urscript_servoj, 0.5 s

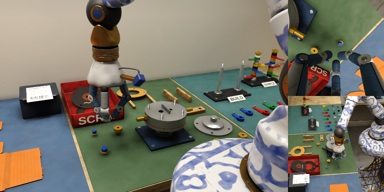R joints 11 32 36 115 -28 42 -44, 453 129 109, -1 0 -100, 7 100 0, 12, tips 0 -17 144, 11 6 143, -11 6 143. Torso joints 572. Base. Camera -65 379 429, 75 -52 -42, -56 -83 3
servoj([0.1982, 0.5630, 0.6338, 2.0022, -0.4904, 0.7381, -0.7619])
rq_move(233)
set_thumb([0.000, -0.017, 0.144])
set_index([0.011, 0.006, 0.143])
set_middle([-0.011, 0.006, 0.143])
set_torso([0.572])
set_base([0.000, 0.000, 0.0000])

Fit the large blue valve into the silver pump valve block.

servoj([0.1089, 0.6758, 0.5818, 1.9841, -0.5985, 0.6600, -0.7593])
rq_move(206)
set_thumb([0.000, -0.022, 0.146])
set_index([0.019, 0.011, 0.147])
set_middle([-0.019, 0.011, 0.146])
